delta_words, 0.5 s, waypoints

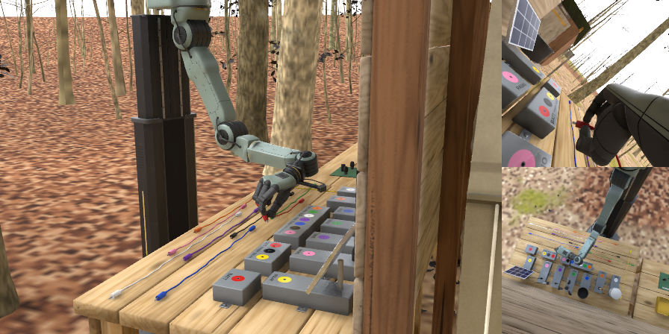R 26 517 1567, -50 80 -33, -43 -56 -71, 1, tips 22 41 129, 25 67 131, 8 54 76, -14 52 67. Base. Camera 625, 0 23 97, 100 2 0

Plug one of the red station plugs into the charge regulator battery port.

R right 23 up 4 near 43 tipaway 15 ccw 22 tipleft 21 close 1t501509496i502490495m500500500r500500501 B500500500
